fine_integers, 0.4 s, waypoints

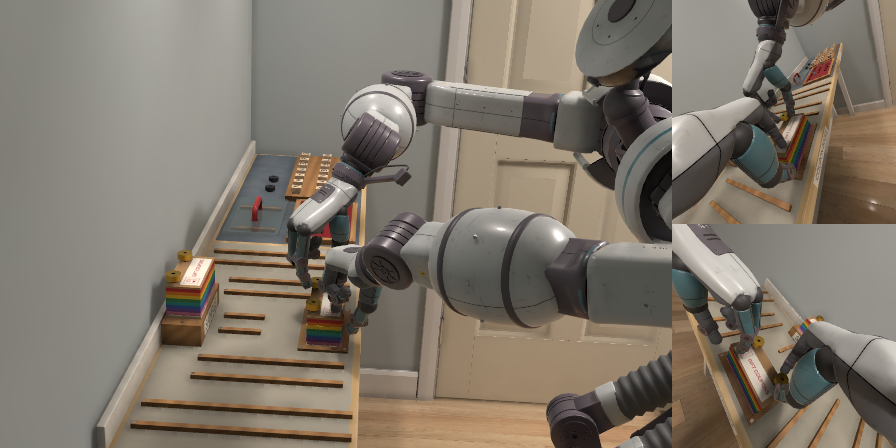R 695 139 82, -1 4 -100, 82 57 2, 11, tips 24 36 154, 23 79 155, 9 55 87. L 641 251 68, 13 -26 -96, -56 78 -29, 16, tips 22 -32 153, 23 -84 155, 9 -54 93. Base. Camera 616 1489 681, 3 -94 -35, -100 -5 4
69467,13918,8172,-14449,-27617,-466,1096,2373,3565,15374,2329,7868,15550,873,5533,8680,64065,25085,6808,-9316,29163,-4444,1646,2157,-3207,15291,2261,-8379,15492,856,-5407,9324,0,0,0

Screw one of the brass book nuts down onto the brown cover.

69503,13916,8117,-14453,-27609,-442,893,656,3885,15328,3950,7528,15492,872,5531,8689,64091,25116,6479,-9339,29204,-4317,1663,2173,-3191,15295,2186,-8323,15480,791,-5400,9266,2,-1,0
